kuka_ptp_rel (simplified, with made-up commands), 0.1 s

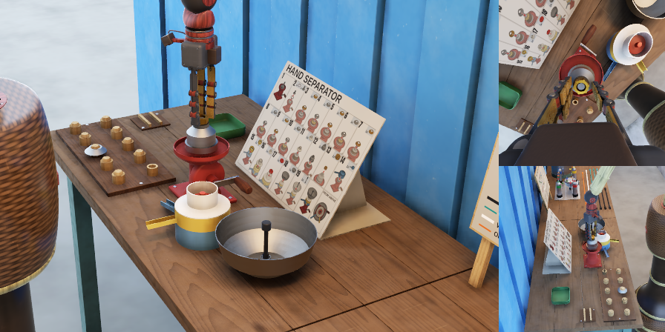R joints -10 24 36 90 -1 30 59, 573 98 207, -1 -1 -100, -75 -66 1, 43. Torso joints 372. Camera -122 -1538 956, 40 80 -45, 90 -44 1

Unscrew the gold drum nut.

PTP_REL {A1 0.02, A2 -0.16, A3 0.09, A4 0.08, A5 0.04, A6 -0.16, A7 11.42}
